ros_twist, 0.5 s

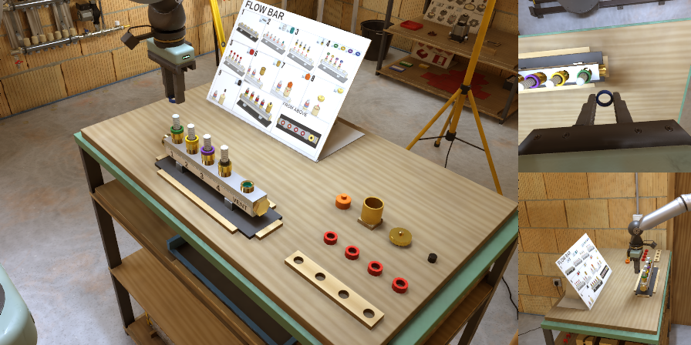R 586 167 182, 0 0 -100, -1 100 0, 28. Base. Camera 84 -653 668, 55 59 -59, 74 -67 2

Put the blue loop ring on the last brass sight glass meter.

twist: {linear: {x: -0.032, y: -0.275, z: 0.033}, angular: {x: 0.00, y: 0.00, z: 0.00}}
gripper: {position: 0.000}
cmd_vel: {linear: {x: 0.000, y: 0.000}, angular: {z: 0.000}}
